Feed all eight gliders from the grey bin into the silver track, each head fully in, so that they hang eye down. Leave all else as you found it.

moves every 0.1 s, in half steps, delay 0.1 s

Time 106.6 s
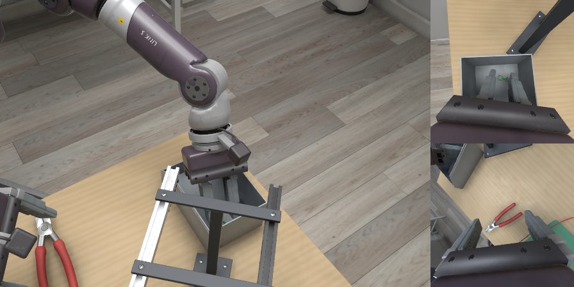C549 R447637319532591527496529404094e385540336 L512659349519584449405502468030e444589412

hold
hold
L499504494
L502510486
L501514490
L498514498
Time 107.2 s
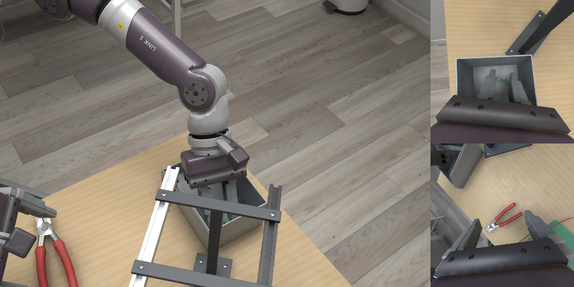C549 R447637319532591527496529404094e385540336 L512661347519584449405502468030e445594411

L498510502
L498506502
hold
hold
L496498503500500500492
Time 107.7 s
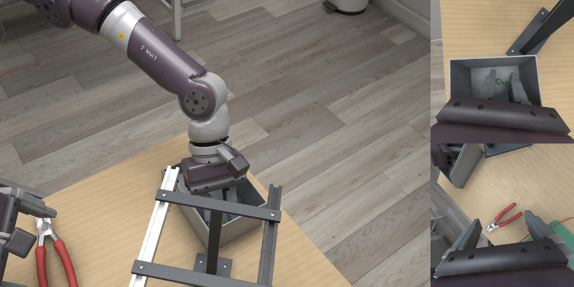C549 R447637319532591527496529404094e385540336 L512664347519584449405502468030e445595411

hold
hold
hold
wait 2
L496484513500498500500
L489470524500500500500
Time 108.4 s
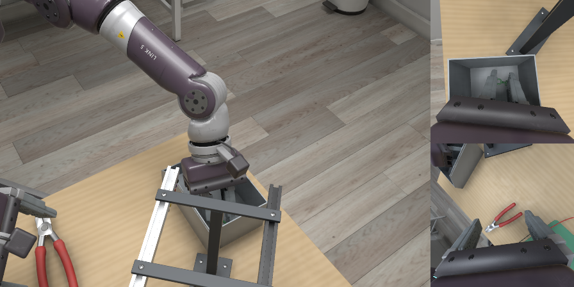C549 R447637319532591527496529404094e385540336 L512663347519584449405502468024e444593411

L480460543500510500500
L470464559502520500500
L465484564502530502500
L464506560500534502500
L467522551500526502500
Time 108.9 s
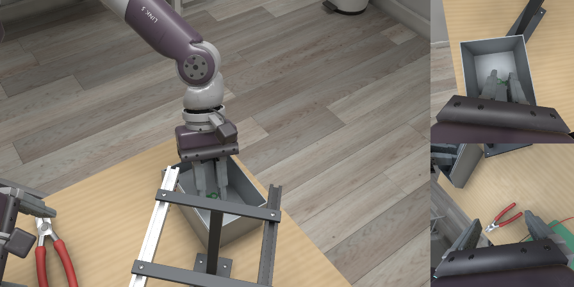C549 R447637319532591527496529404094e385540336 L507657359513585448402503480024e444579418

L470530541500516500500
L477524526
L488514512
L495508505
L498506502500500502505
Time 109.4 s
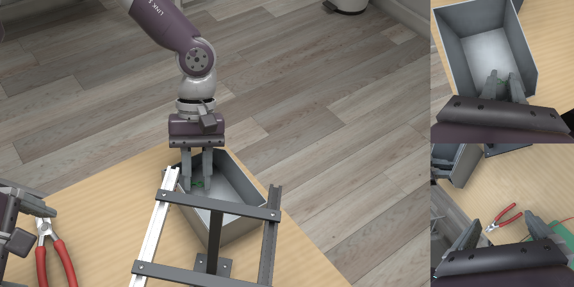C549 R447637319532591527496529404094e385540336 L501663367506585447400503493024e444577422

hold
hold
hold
hold
L501484504496486503500
L503470506491468507500
